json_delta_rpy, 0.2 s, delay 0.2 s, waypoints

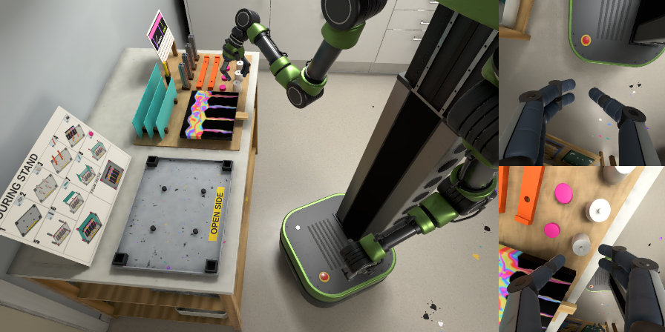R 262 -632 891, -4 0 -100, -100 -6 4, 49, tips 0 -33 146, 12 32 146, -12 32 146. L 147 223 603, 5 0 -100, -100 0 -5, 20, tips 0 19 145, 12 -18 146, -12 -18 146. Base. Camera 597 399 1748, -20 -54 -82, -93 38 -2

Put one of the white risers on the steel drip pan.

{"right": {"position": {"x": 0.1, "y": 0.0, "z": -3.9}, "rotation": {"roll": -0.1, "pitch": 0.0, "yaw": 0.1}, "thumb": {"thumb_x": 0.0, "thumb_y": -0.4, "thumb_z": 0.0}, "index": {"index_x": 0.0, "index_y": 0.2, "index_z": 0.5}, "middle": {"middle_x": 0.0, "middle_y": 0.2, "middle_z": 0.5}}, "left": {"position": {"x": 0.2, "y": 0.0, "z": -0.1}, "thumb": {"thumb_x": 0.0, "thumb_y": 0.5, "thumb_z": 0.8}, "index": {"index_x": 0.0, "index_y": 0.1, "index_z": 0.5}, "middle": {"middle_x": 0.0, "middle_y": 0.1, "middle_z": 0.5}}, "base": {"forward": -0.5, "left": -0.3, "turn_left": 0.0}}
